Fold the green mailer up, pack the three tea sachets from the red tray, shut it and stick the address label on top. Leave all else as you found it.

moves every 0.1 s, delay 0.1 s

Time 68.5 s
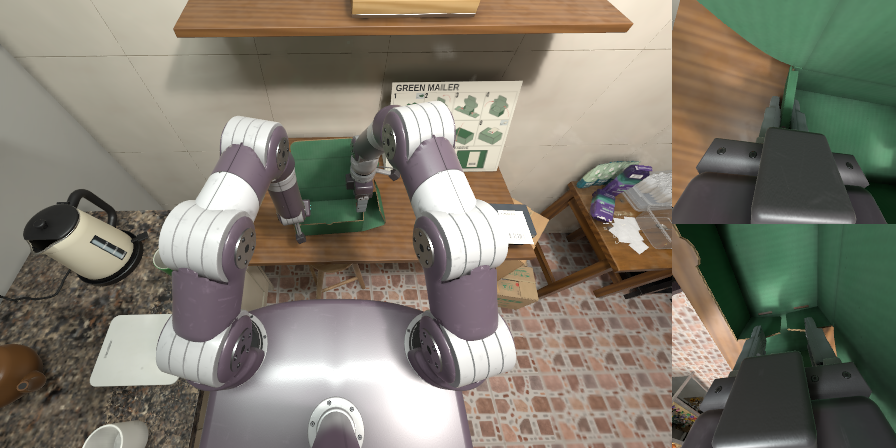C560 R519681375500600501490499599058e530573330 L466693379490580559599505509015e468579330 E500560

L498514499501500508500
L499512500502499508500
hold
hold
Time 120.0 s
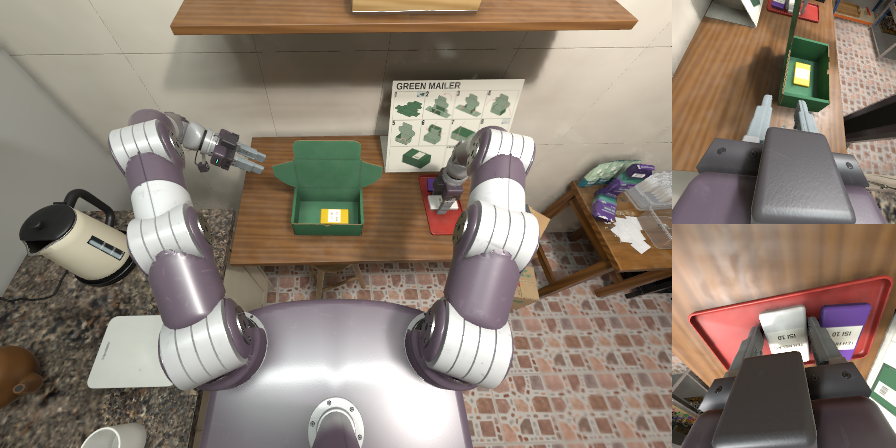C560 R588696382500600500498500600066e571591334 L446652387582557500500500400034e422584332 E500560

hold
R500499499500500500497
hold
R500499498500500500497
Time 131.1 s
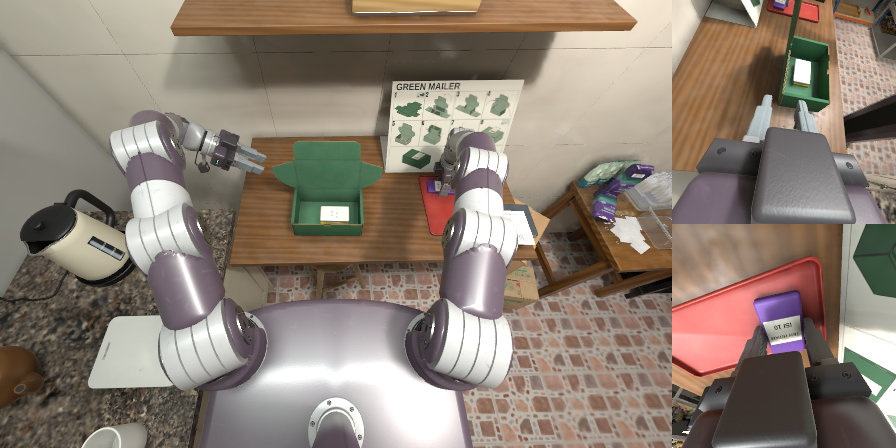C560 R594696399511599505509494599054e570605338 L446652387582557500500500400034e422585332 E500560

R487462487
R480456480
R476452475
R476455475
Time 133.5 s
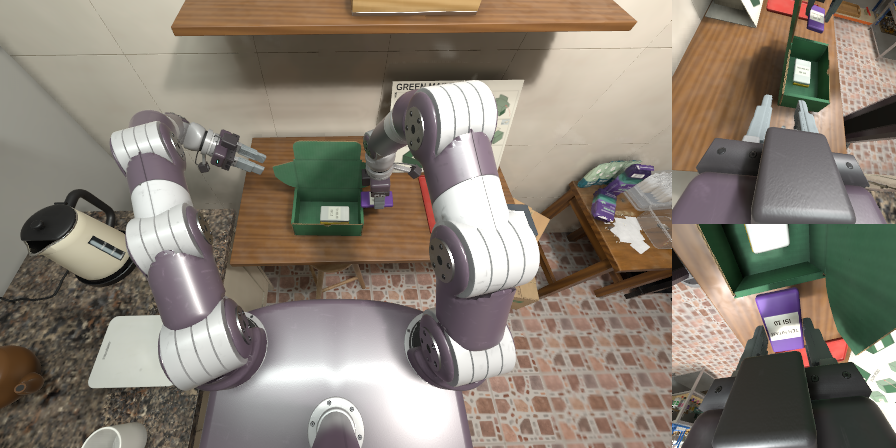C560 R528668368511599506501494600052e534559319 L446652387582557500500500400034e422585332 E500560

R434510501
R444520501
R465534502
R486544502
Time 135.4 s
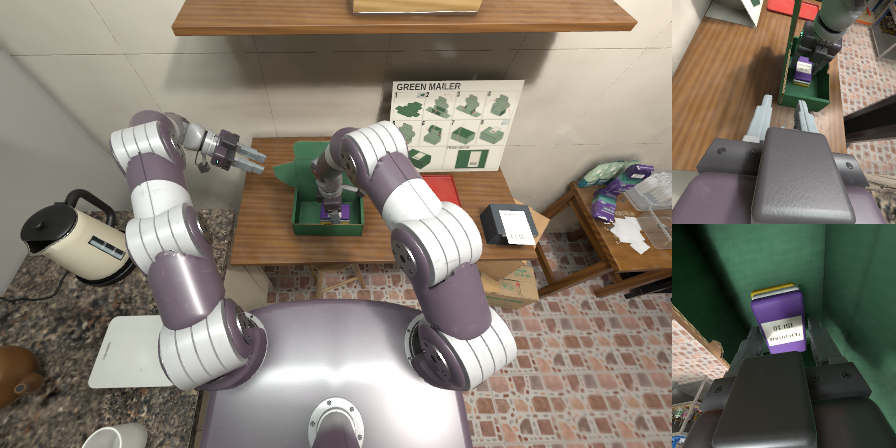C560 R501690370511599506501494600066e515580326 L446652387582557500500500400034e422585332 E500560

hold
R501495498500500501500
R501475498498500504500
R503454497496500507495
R515447497496500507500
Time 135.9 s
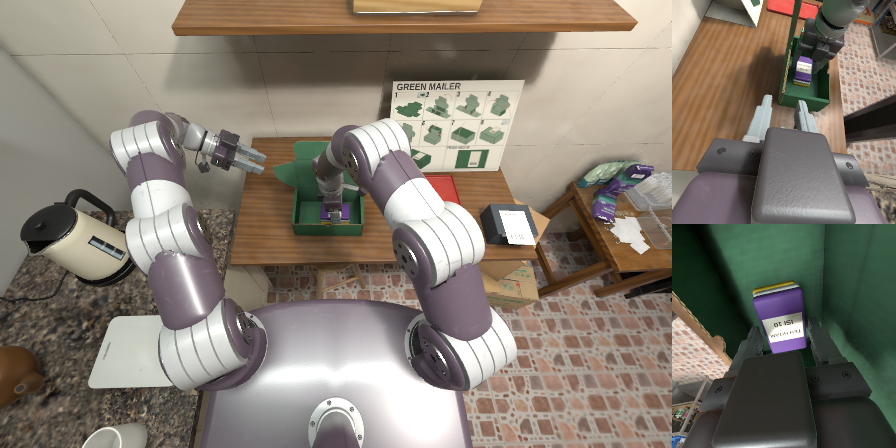C560 R501686370509600505502495600066e516577325 L446652387582557500500500400034e422585332 E500560

R531453497496500506488
R548465497
R561475497499500501491
R568480498
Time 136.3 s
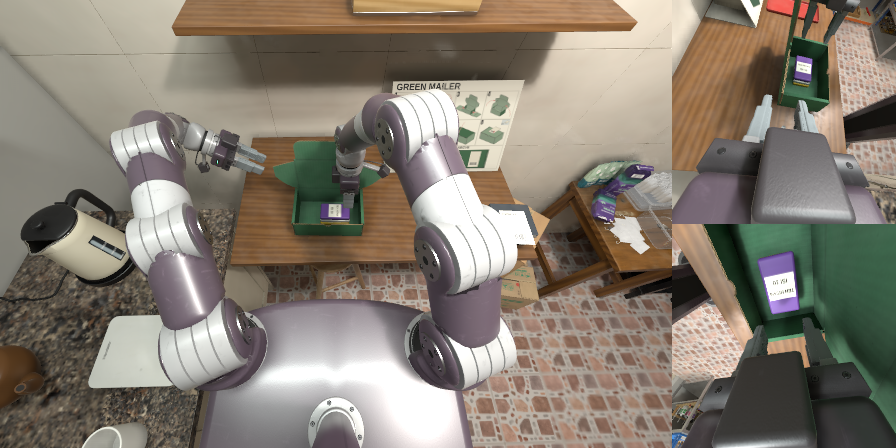C560 R512667369500600501502499600053e528562321 L446652387582557500500500400034e422585332 E500560

R569481498499500500491
R569482497
R564483497
R541489497
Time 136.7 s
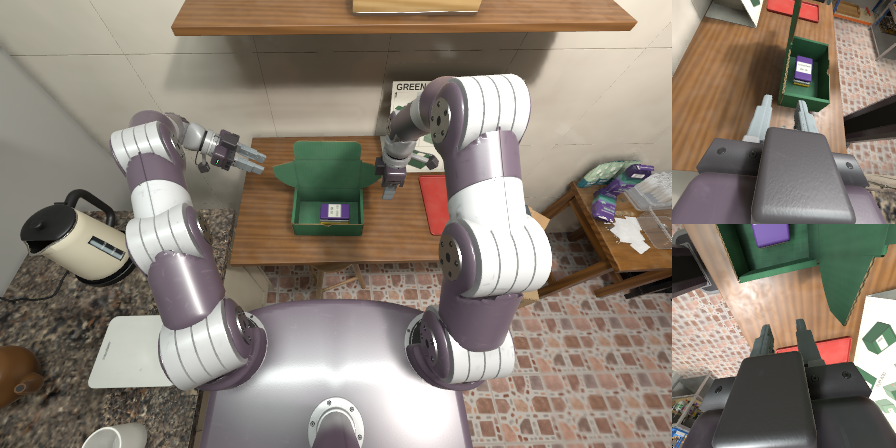C560 R540659369499600500502500600035e543555317 L446652387582557500500500400034e422585332 E500560

R516495498
hold
R500499499
hold
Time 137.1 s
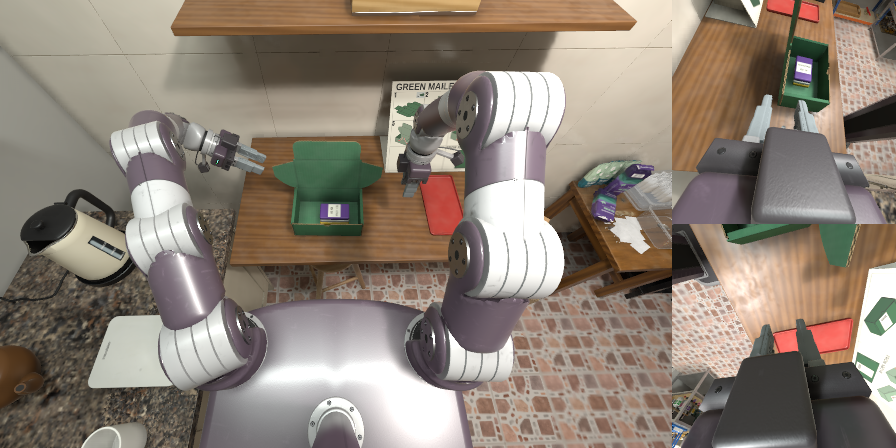C560 R550657368500600500502500600035e548553316 L446652387582557500500500400034e422585332 E500560

hold
R502500499
R506501501502503499500
R513502505505507496500
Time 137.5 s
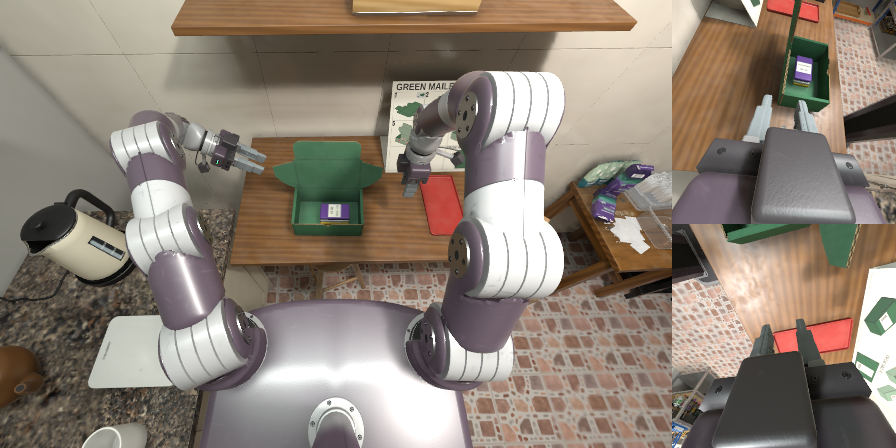C560 R550657368500600500502500600035e548554316 L446652387582557500500500400034e422585332 E500560

R521503509509512494500
R527504512513516494500
R530503515517519495500e507497500 Le500503501
R529501517520522497500e508497499
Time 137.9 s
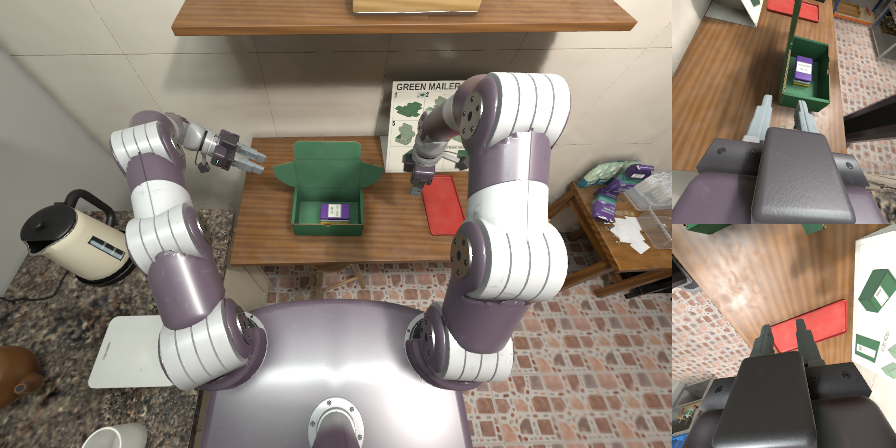C560 R558658372508599511517488598035e550554315 L446652387582557500500500400034e422585332 E500560

R525499519523523501500e509498497
R517498518524521507500e510498497 Le500503501
R507495515524519514500e511498496
R496494511522517520500e510498496 Le500503500
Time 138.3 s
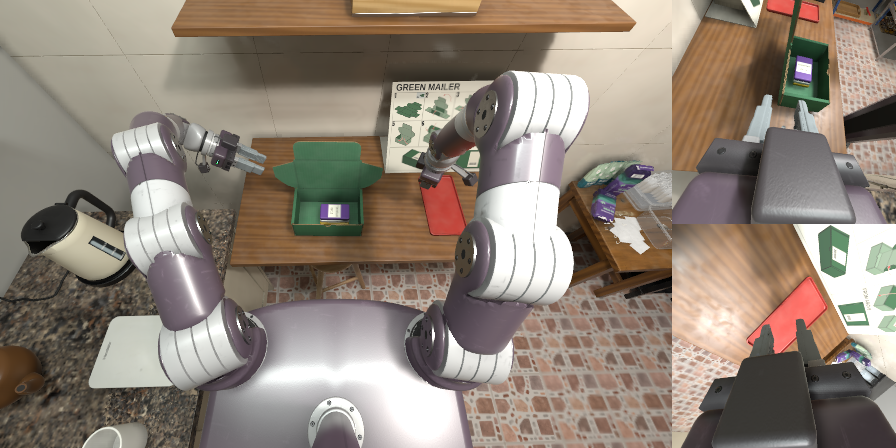C560 R568659380513592537547461579035e554553314 L446653387582557500500500400034e422586332 E500560

R487493505518515525500e509499496
R477492499514512529500e509498496 Le500503501
R472492493510509531500e508499496
R470491489506505530500
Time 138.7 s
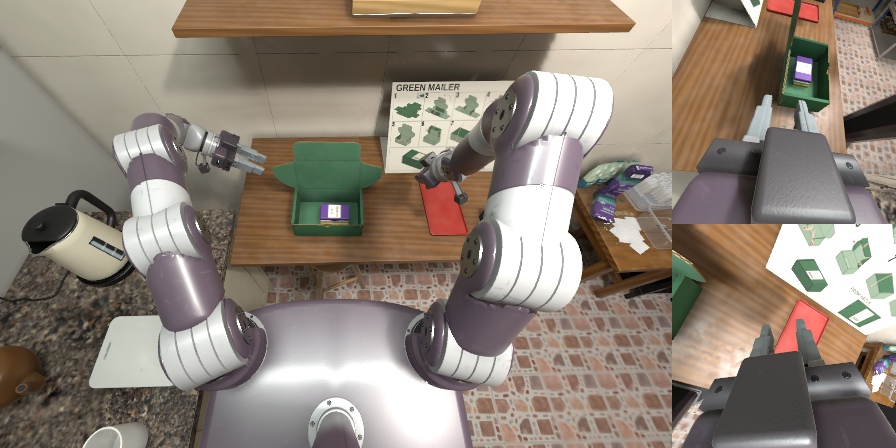C560 R563657383495580559576464555035e558552312 L446653387582557500500500400034e422587332 E500560

R471490486502503527500
R476491486500501522500
R484494490499500515500
R491497494500500508500
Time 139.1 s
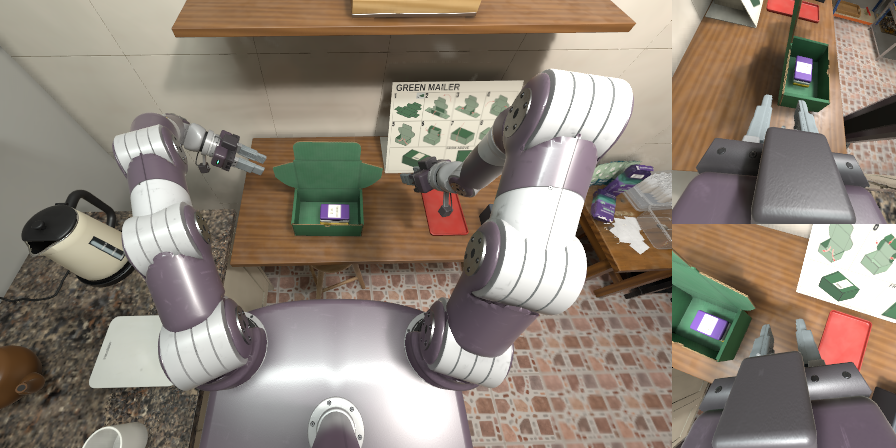C560 R552653378470570564587493549035e561551311 L446653387582557500500500400034e422587332 E500560

R497499497500500503500
hold
hold
R497499504501488502500 L500499501500501500500
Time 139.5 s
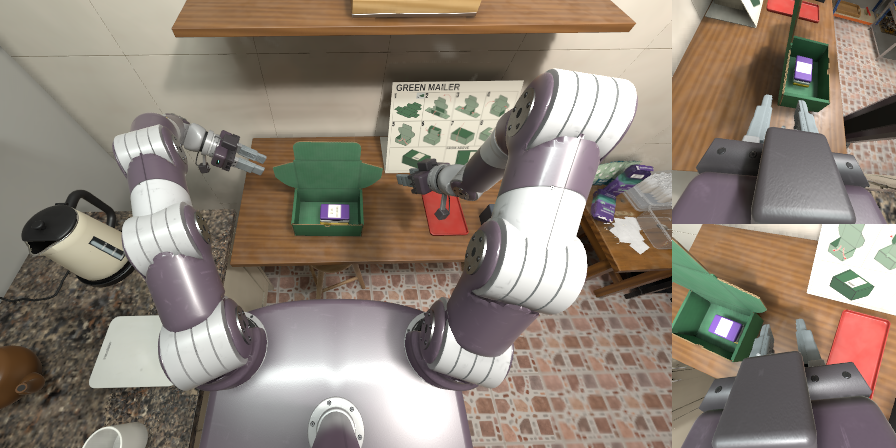C560 R549653377465568564587500549035e561551311 L446653387582557500500500400034e422587332 E500560

R493499508502477503500 L500499504
R492500510502472503500 L501499504500501500500
R492500509502471504500
R492500507502471504500 L500499499
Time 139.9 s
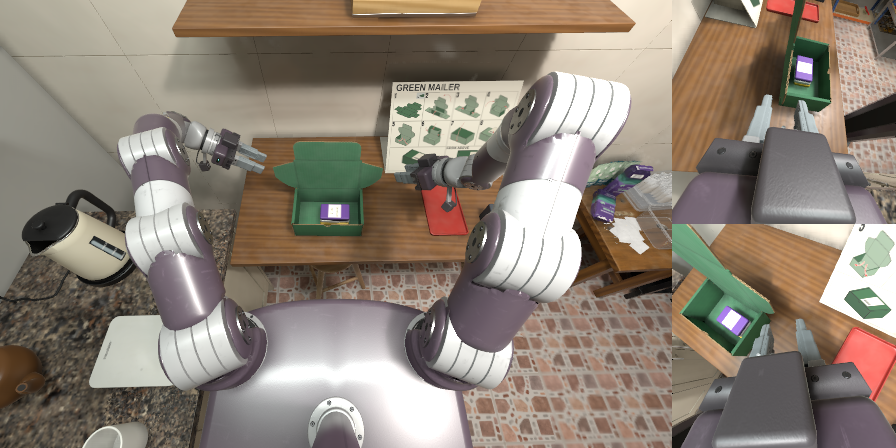C560 R547653380447566553572501570035e566555316 L446653389582557499499500400034e422589333 E500560

R493500506503472504500
R493500506503472504500
R493500507502472503500
R493500507502472503500
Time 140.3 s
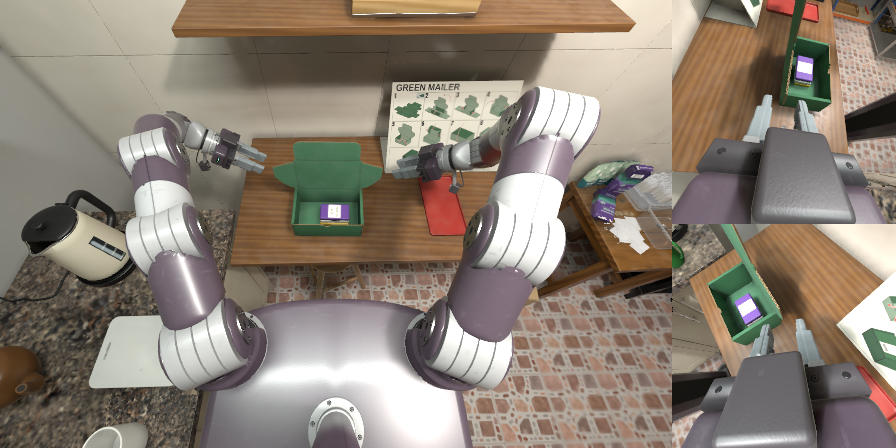C560 R543653384426561528536502593035e570566324 L446653388582557499499500400034e422589332 E500560

R494500506502474504500
R497500503502484503500
R499500500501494501500
hold
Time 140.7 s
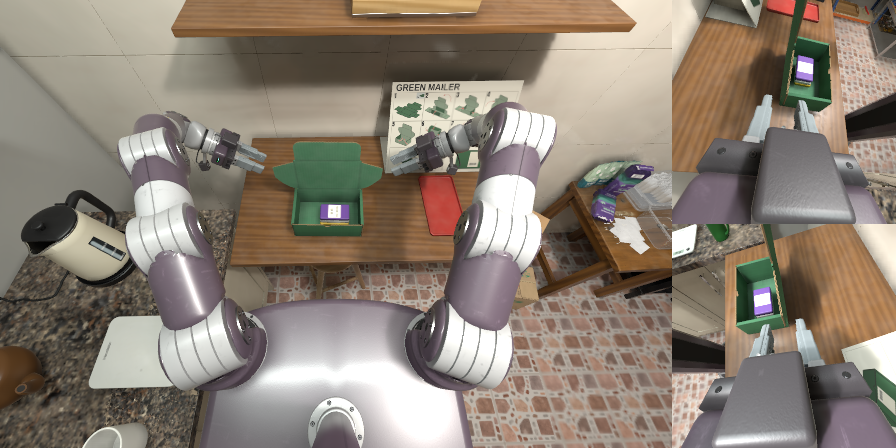C560 R541653386418557501502501600035e571579332 L446653388582557499499500400034e422589332 E500560

hold
hold
hold
hold
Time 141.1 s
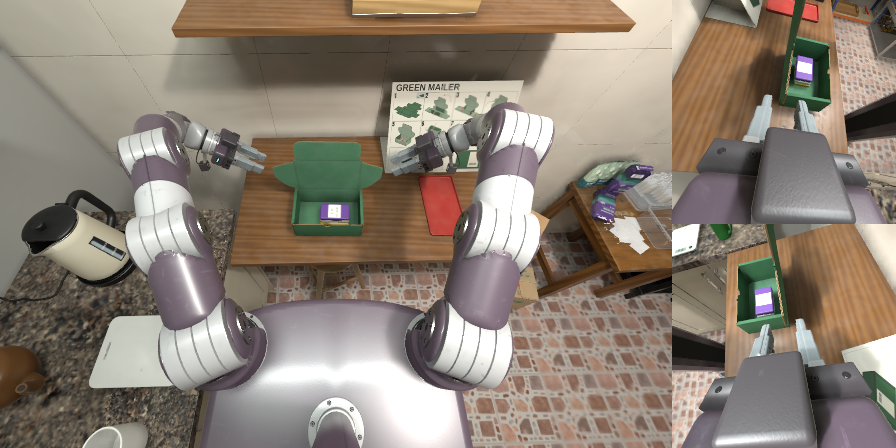C560 R541653386418557501501500600035e571580333 L446653388582557499499500400034e422589332 E500560

R499499499
R499499499
hold
hold
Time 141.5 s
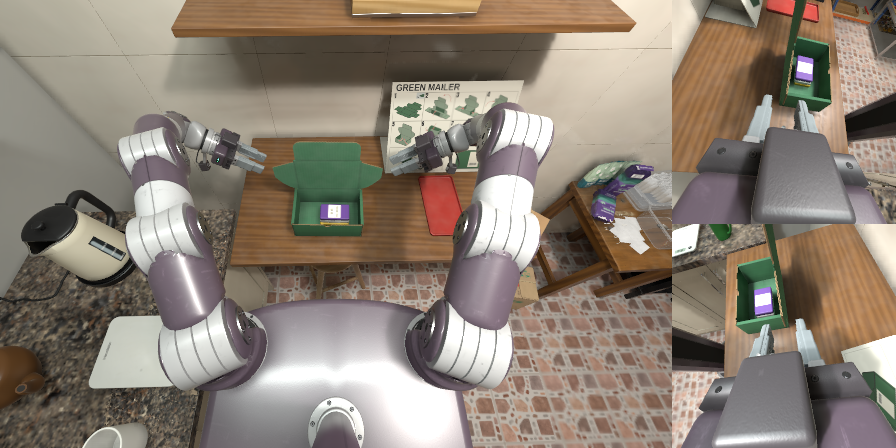C560 R541653386418557501501500600035e571580332 L446653388582557499499500400034e422589332 E500560

R492504499500500500496 L509505498500500501496
R483510499501500499500 L517510498501500501500
R479513498501500499496 L521512498501500501496
R479512498 L521512498
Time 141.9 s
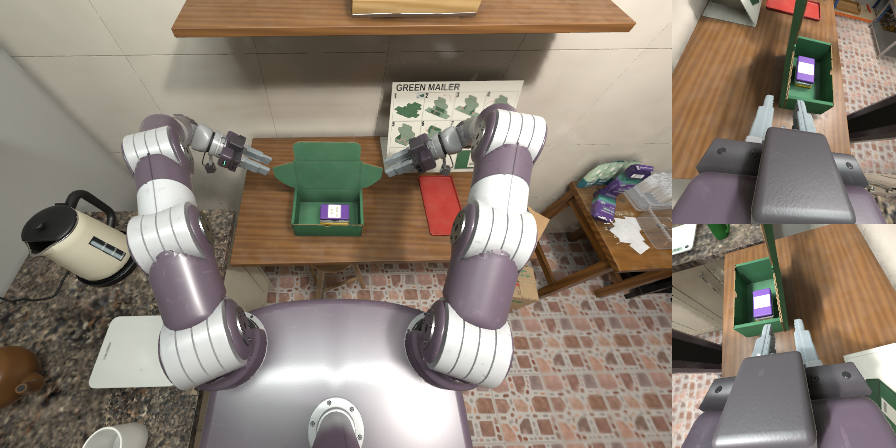C560 R536656386419558501501499600027e569580333 L450656388582558499499501400026e424588333 E500560

R481511498500500500496 L518511498500500500496
R486509499 L515509498
R492505499501500500496 L509505498500499500496
hold
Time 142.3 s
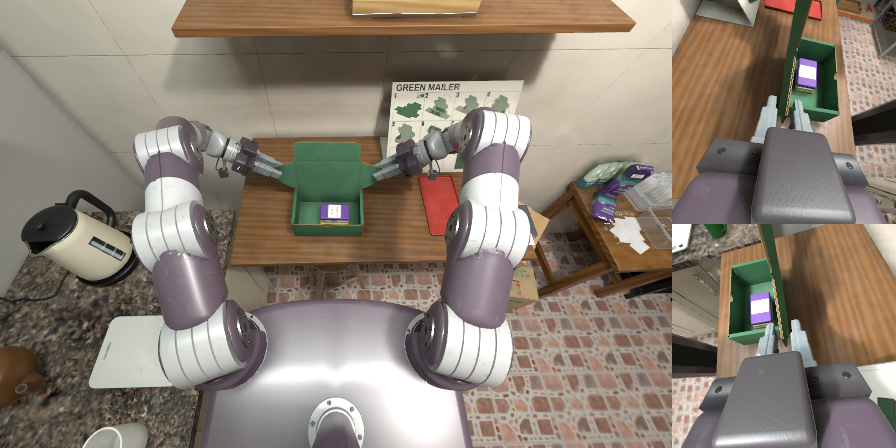C560 R529661386419558501501500600019e564582335 L457661388582558499499500400018e428589334 E500560

R500499498
R500499498500500500496 L500499499501500500496
L500499499
R500499499500500500496 L500499499500500500496
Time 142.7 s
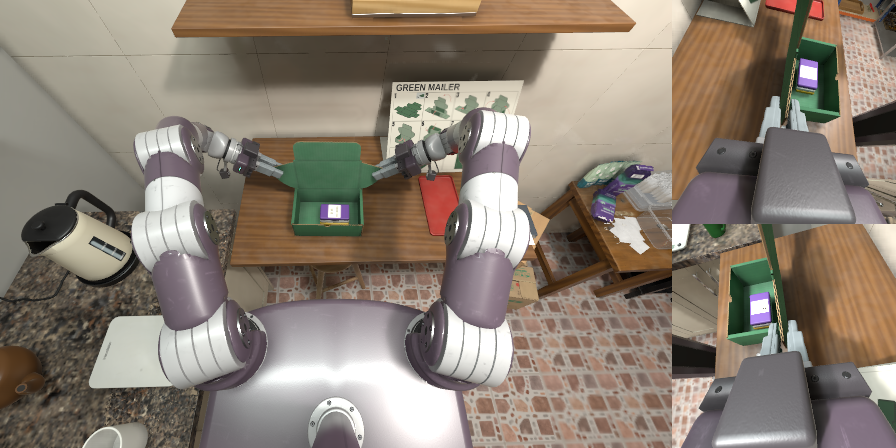C560 R529661386419558502501499600015e564582335 L458661388582558500499501400014e428588334 E500560

hold
R501499499500500500497 L500499499500500500497
hold
L500499498500500500497
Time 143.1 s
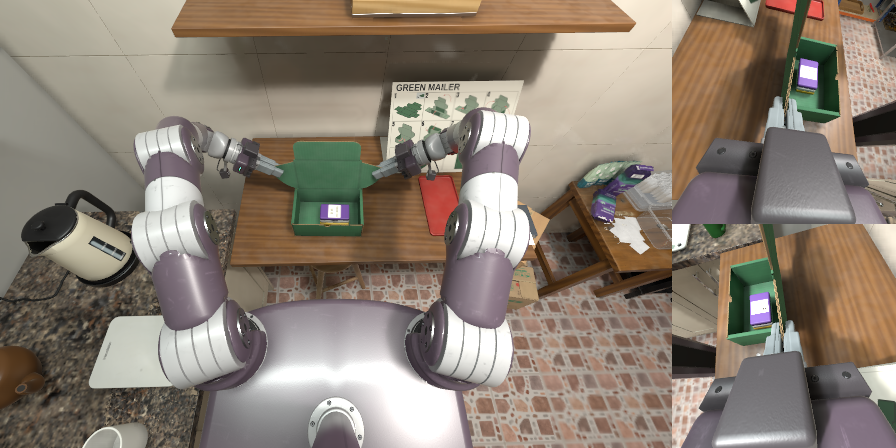C560 R529661386419558501501499600007e564582335 L458661388582558500499501400007e428588334 E500560

hold
R500499499500500500497
L500499499
hold
hold
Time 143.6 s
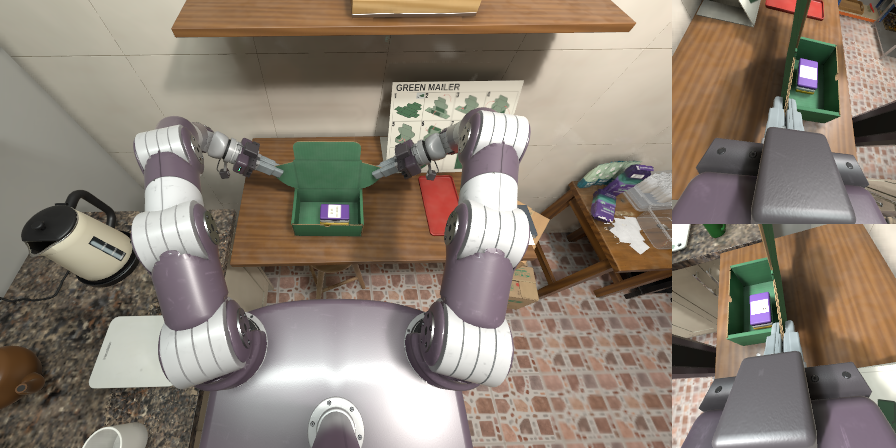C560 R529661386419558501501499600007e564582335 L458661388582558500499501400006e428588334 E500560

Re500501501 Le501505499
R500499498500501500500
R499499496500507500500 L501499496500493500500
R498499494500514501500e500492498 L502499493500486500500e501482487
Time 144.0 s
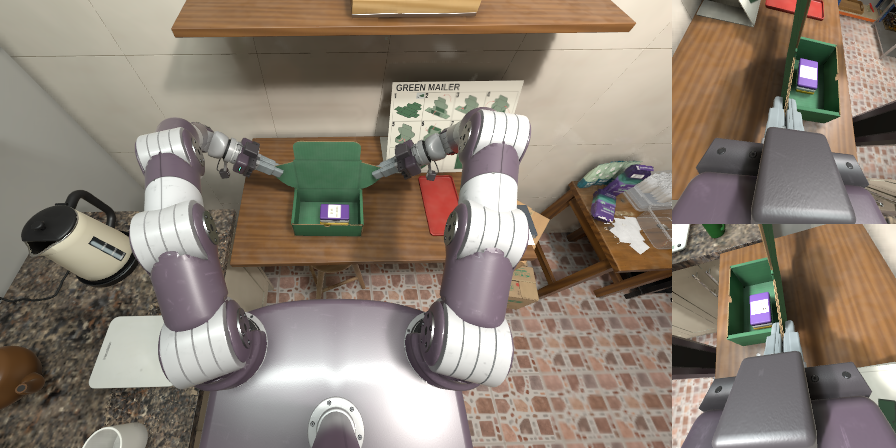C560 R529661386419558503503499600007e564581335 L458661388582558501500501400006e428589333 E500560

R498499491501517501500 L503499491500482499500
R497499490501519501500 L504499491500481499500
R496499491500519501500 L504499492500481500500
R496500492500518501500 L504500492500482500500
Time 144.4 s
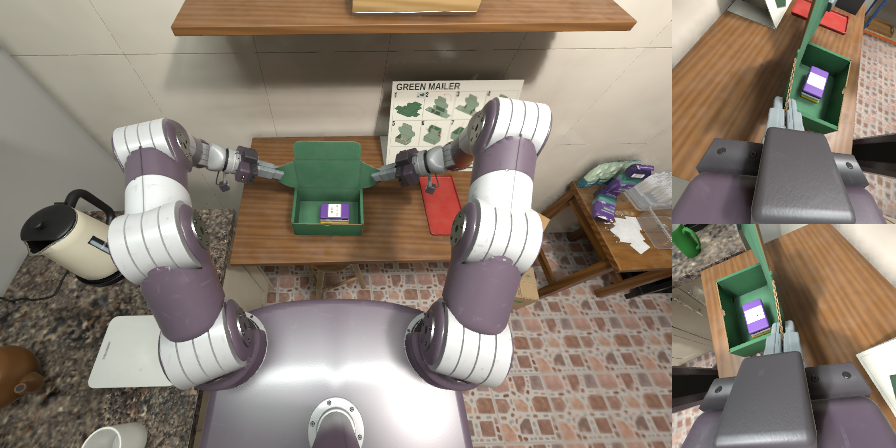C560 R528660384421556524528499596007e564573331 L458660385579557522526501404006e428580327 E500560

R495500492501518500500 L505500492501482500500
R494500492501519500500 L505500491501481500500
R494500492501518500500 L506500491501481500500
R494500492501518500500 L506500492501482500500
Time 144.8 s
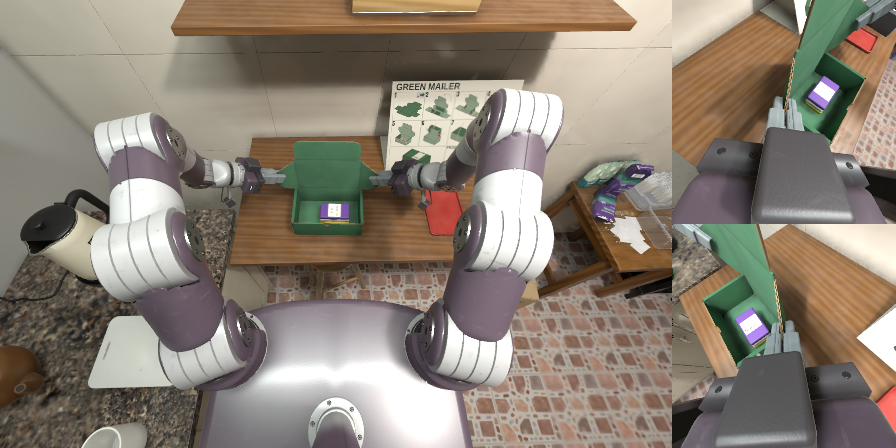C560 R527660381430555545553498585007e562566326 L459660382570556544552502414006e431572320 E500560

R494501492501518500500 L506501493501482500500
R494501492501518500500 L505501492501482500500
R493501492502518501500 L506502492502482500500
R493501493502518501500 L506502493502481500500
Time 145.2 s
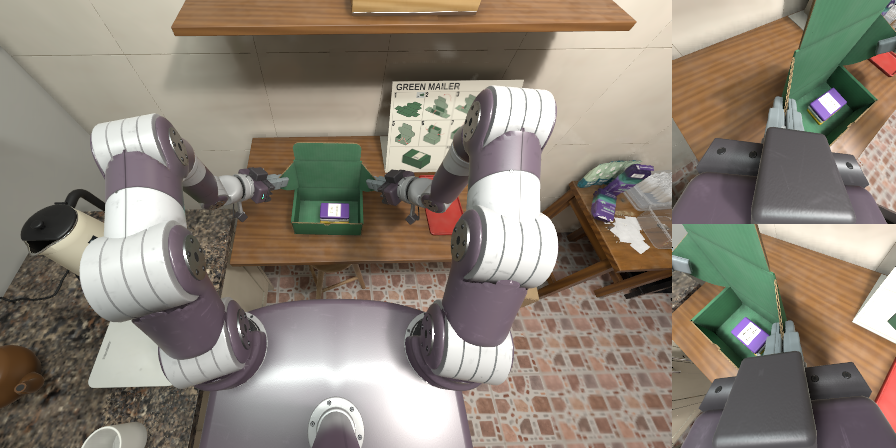C560 R525661378444554563574497567007e556563324 L461660380557554562572503431006e436567315 E500560

R493502493502519501500 L506502493502481499500
R493502494502519500500 L506502493502482499500
R492502494502518500500 L506503493502482500500
R492502494502518501500 L507503494501481500500
